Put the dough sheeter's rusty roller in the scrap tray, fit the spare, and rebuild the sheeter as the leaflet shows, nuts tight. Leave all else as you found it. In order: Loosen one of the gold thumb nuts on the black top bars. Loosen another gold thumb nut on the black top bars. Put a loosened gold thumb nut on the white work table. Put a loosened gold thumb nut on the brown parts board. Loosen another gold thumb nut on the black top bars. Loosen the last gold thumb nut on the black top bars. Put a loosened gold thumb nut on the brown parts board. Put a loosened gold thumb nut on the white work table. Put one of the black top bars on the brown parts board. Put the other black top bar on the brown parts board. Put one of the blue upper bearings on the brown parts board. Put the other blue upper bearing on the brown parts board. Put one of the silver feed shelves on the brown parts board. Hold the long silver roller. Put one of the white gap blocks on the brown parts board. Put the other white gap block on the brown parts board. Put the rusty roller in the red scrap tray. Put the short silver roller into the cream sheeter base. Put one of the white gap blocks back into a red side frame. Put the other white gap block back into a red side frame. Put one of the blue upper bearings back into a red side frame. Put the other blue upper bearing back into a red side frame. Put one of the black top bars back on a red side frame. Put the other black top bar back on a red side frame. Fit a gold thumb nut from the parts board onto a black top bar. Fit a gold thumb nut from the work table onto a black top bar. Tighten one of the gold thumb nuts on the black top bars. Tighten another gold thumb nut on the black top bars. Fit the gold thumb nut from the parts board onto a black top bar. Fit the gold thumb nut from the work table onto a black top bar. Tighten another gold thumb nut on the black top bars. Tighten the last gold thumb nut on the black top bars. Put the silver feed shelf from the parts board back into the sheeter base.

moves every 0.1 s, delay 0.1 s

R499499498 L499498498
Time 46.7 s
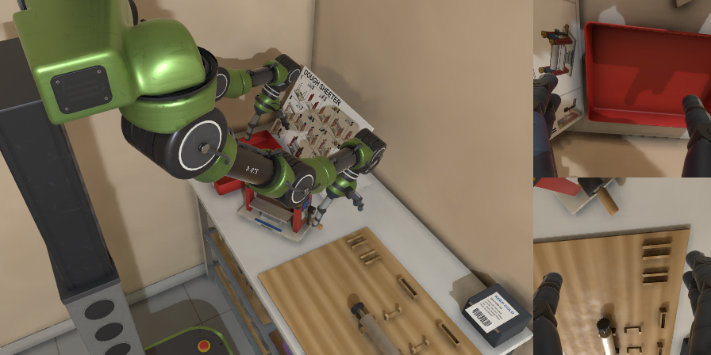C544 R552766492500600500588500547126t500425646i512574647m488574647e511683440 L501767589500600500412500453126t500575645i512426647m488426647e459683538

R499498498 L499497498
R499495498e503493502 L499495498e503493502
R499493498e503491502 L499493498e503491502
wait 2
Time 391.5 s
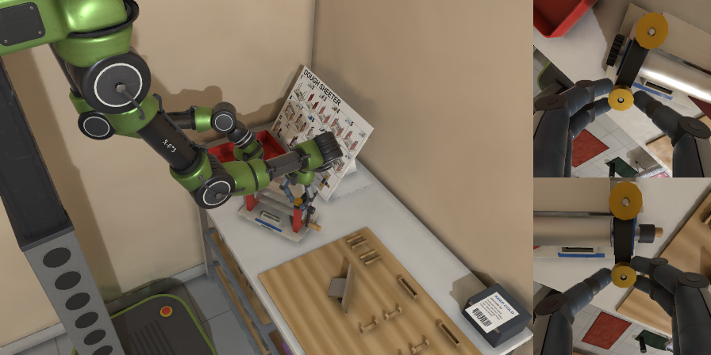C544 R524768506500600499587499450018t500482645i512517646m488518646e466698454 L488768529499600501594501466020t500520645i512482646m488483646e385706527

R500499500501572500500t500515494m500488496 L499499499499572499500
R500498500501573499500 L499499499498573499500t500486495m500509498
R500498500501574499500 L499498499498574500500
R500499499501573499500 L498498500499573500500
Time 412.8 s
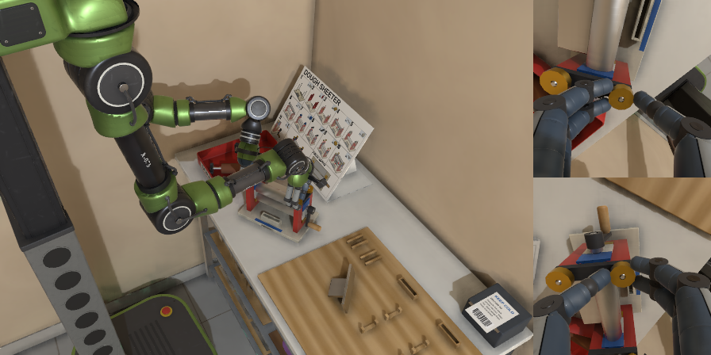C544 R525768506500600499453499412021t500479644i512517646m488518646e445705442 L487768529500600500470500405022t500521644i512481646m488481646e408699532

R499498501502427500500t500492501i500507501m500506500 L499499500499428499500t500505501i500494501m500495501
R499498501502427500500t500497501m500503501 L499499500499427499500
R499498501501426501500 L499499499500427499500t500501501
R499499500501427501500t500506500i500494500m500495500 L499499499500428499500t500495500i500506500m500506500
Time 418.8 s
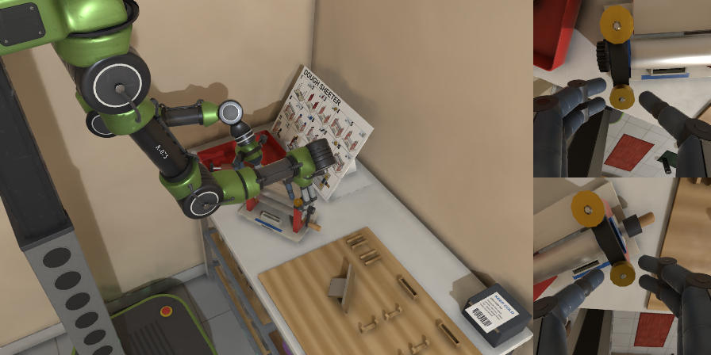C544 R525768506501600500570499429033t500473646i512524647m488524647e462701451 L487768529498600500582502443031t500525646i512476646m488476647e388705528

R498500500500465501500t500505500i500495500m500496500 L501500499500465498500t500500499i500504500m500505500
Ri500496500 Lt500498499i500500501m500502500
R499500500499496501500t500497501i500497501m500497501 L499500499500496499500t500490497i500506498m500505498
R499500499499511500500t500507497i500495498m500495498 L498500499501511499500t500483494i500512496m500511496
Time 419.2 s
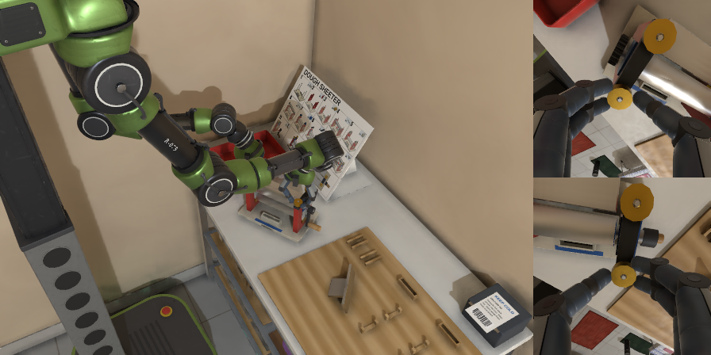C544 R524768506500600501596500470021t500481645i512518646m488519646e468697456 L488768529500600500599500487021t500520645i512482647m488481647e384706527

R500500500500531500500t500517492i500487495m500487495 L498500499501530500500t500478490i500517493m500516493
R499500500500541500500t500524489i500483493m500483493 L498500499500540500500t500481491i500515494m500514494
R498499500500533500500t500523489i500484493m500482492 L499499499499533500500t500480491i500516494m500515495
Rt500523489i500484493m500481492 L498499499i500515494m500514495
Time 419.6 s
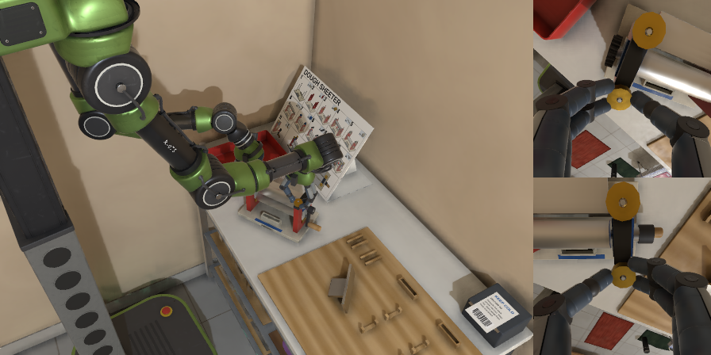C544 R525768506500600500586500449016t500483644i512514645m488517646e466699454 L488768529500600501594501466016t500517644i512484646m488482646e385706527

Rt500523489i500483493m500480492
L498499499500503499500
hold
hold
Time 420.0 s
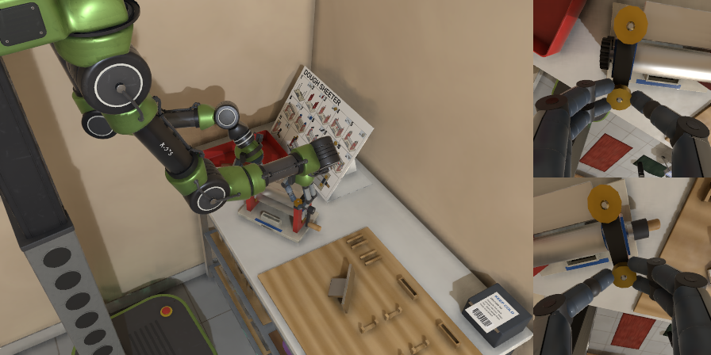C544 R525768506500600499577500436015t500483644i512514645m488517646e464700452 L488768529500600500587500451016t500517644i512483646m488483646e386706528

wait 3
R498498499
hold
hold
R498498499500522500500 L498499500500522501500
R498498499500540500500 L498499500500540501500
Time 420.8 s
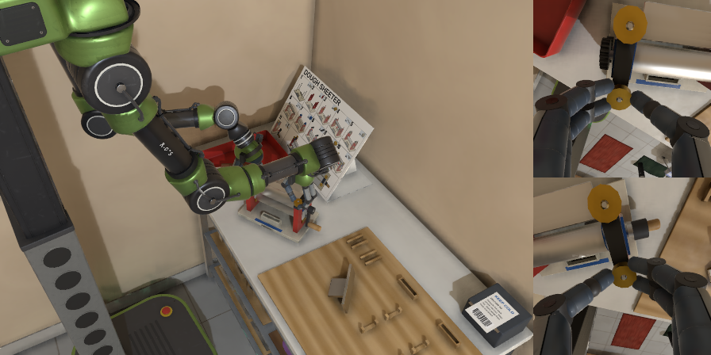C544 R524768506500600499577500436015t500483644i512514645m488517646e464700452 L488768529501600500587500450016t500517644i512483646m488483646e386706528

R498498499501540500500 L498499499500540500500t500481492m500512496
L498499500499526499500
Lt500482492m500510496
Rt500522490i500484493m500482493 Lt500483493i500514495
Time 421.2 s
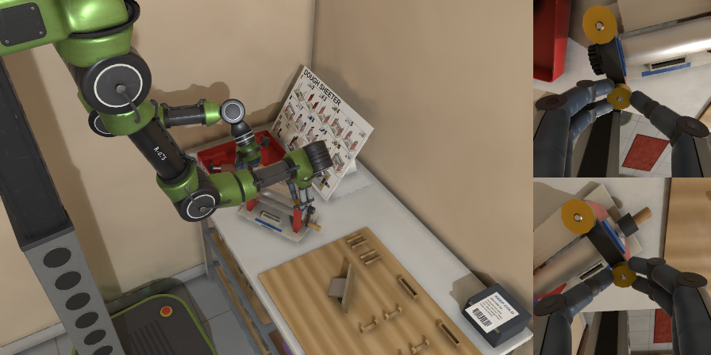C544 R525768506500600500549500413015t500483644i512514645m488516645e458702448 L488768528500600500563500422015t500516644i512483646m488484645e391705529

Lm500509497
R498498499500501500500
hold
R498498499500513500500 L499499501501513500500
R498499499500534500500 L499499501501534500500
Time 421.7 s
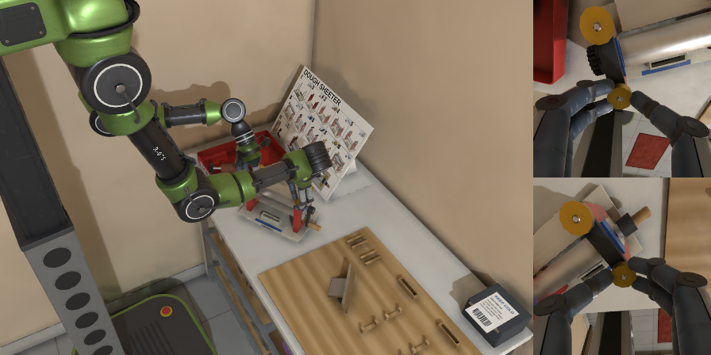C544 R525768506500600500547500412015t500483644i512514645m488516646e458702448 L488768528500600499562500421015t500516644i512483646m488484646e391705529

R498498500500542500500 L499499500500542500500
R498498500500533500500 L499499501499533499500
Rt500521491i500485494m500483493
Lt500484494m500507498
